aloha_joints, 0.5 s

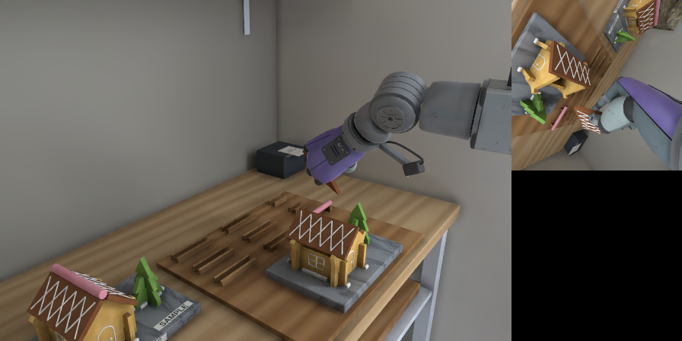R joints -8 92 120 -23 -50 -60, 784 10 208, 40 -75 -53, 62 65 -44, 0, tips 15 41 122, 16 59 122, 7 33 70, -8 29 64, -17 31 57. Torso joints 695. Base. Camera 433 658 506, 59 -72 -37, -78 -63 -2
[-0.141, 1.604, 0.120, -0.402, -0.881, -1.049, 0.00, 0.015, 0.041, 0.122, 0.016, 0.059, 0.122, 0.007, 0.033, 0.070, -0.008, 0.029, 0.064, -0.017, 0.031, 0.057, 0.695, 0.000, 0.000, 0.000]

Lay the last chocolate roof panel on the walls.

[-0.113, 1.591, 0.060, -0.242, -0.842, -1.522, 0.01, 0.017, 0.057, 0.115, 0.018, 0.046, 0.117, 0.007, 0.032, 0.070, -0.008, 0.029, 0.064, -0.017, 0.031, 0.057, 0.695, 0.000, 0.000, 0.000]
